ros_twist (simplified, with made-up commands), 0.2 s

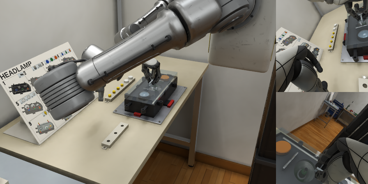R 432 -221 112, -6 -7 -100, -100 -3 6, 4, tips 17 39 134, 25 59 136, 7 59 135, -11 47 60. L 533 61 143, 0 0 -100, -62 78 0, 13, tips 16 -30 122, 18 -71 123, 6 -47 80, -11 -43 71. Base. Camera -32 906 694, 38 -80 -47, -90 -43 -1

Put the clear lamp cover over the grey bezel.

right_twist: {linear: {x: 0.000, y: 0.000, z: 0.000}, angular: {x: 0.00, y: 0.00, z: 0.00}}
right_gripper: {position: 0.007}
right_thumb: {thumb_x: -0.001, thumb_y: -0.013, thumb_z: 0.001}
right_index: {index_x: -0.001, index_y: 0.012, index_z: 0.001}
right_middle: {middle_x: 0.000, middle_y: 0.013, middle_z: 0.001}
right_ring: {ring_x: 0.000, ring_y: 0.000, ring_z: 0.000}
left_twist: {linear: {x: 0.000, y: 0.000, z: 0.000}, angular: {x: 0.00, y: 0.00, z: 0.00}}
left_gripper: {position: 0.013}
left_thumb: {thumb_x: 0.000, thumb_y: 0.000, thumb_z: 0.000}
left_index: {index_x: 0.000, index_y: 0.000, index_z: 0.000}
left_middle: {middle_x: 0.000, middle_y: 0.000, middle_z: 0.000}
left_ring: {ring_x: 0.000, ring_y: 0.000, ring_z: 0.000}
cmd_vel: {linear: {x: 0.000, y: 0.000}, angular: {z: 0.00}}
